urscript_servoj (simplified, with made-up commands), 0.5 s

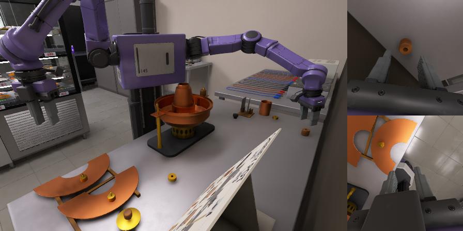R joints 158 -5 -38 120 38 -55 -10, 378 -440 224, 0 0 -100, -45 -89 0, 36. L joints 109 59 39 61 86 72 -135, 555 587 83, 6 17 -98, -93 37 1, 52. Torso joints 725. Base. Camera 986 -282 455, -83 36 -41, 41 91 -2
right: servoj([2.7555, -0.0838, -0.6656, 2.0964, 0.6674, -0.9598, -0.1794])
right: rq_move(158)
left: servoj([1.8992, 1.0238, 0.6888, 1.0674, 1.5083, 1.2640, -2.3497])
left: rq_move(114)
set_torso([0.725])
set_base([0.000, 0.000, 0.0000])

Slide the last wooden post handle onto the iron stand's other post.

right: servoj([2.7465, -0.0787, -0.6611, 2.0844, 0.6660, -0.9642, -0.1791])
left: servoj([1.9009, 1.0280, 0.6877, 1.0691, 1.5069, 1.2624, -2.3514])
set_base([0.008, 0.000, -0.0148])
